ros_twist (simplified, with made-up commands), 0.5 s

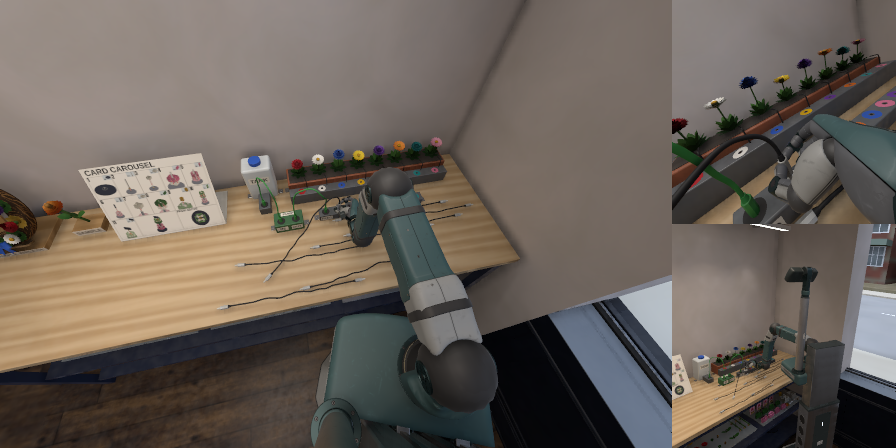R 638 286 62, 40 80 -45, 89 -45 0, 3, tips 18 34 106, 18 57 108, 6 45 62. Base. Head 10 57. Camera 9 185 893, 53 9 -84, 17 -99 0

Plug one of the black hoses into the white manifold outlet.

twist: {linear: {x: -0.003, y: 0.000, z: -0.024}, angular: {x: 0.00, y: 0.00, z: 0.01}}
gripper: {position: 0.000}
thumb: {thumb_x: 0.000, thumb_y: 0.006, thumb_z: -0.002}
index: {index_x: 0.001, index_y: -0.004, index_z: -0.004}
middle: {middle_x: 0.000, middle_y: 0.000, middle_z: 0.000}
cmd_vel: {linear: {x: 0.000, y: 0.000}, angular: {z: 0.000}}
head: {pan: 0.00, tilt: 0.00}
